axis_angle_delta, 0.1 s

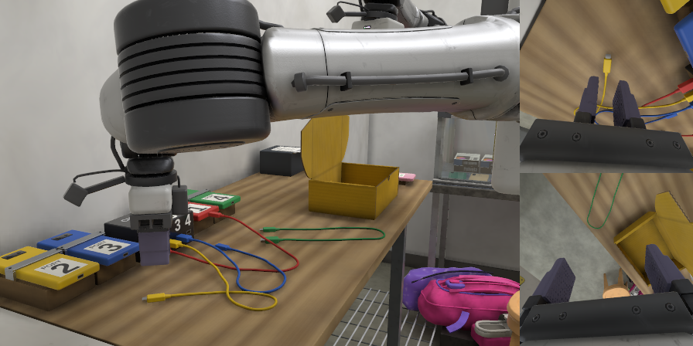R 329 -157 314, 11 20 -97, 88 -48 0, 94. L 507 302 75, 0 0 -100, 57 -82 0, 23. Base. Camera 83 812 330, 44 -87 -21, -89 -45 -1

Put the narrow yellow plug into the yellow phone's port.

right position: 0.0 0.0 0.0
left position: -0.4 -0.4 -3.2; rotation: 0.00 0.00 1.00 4.0
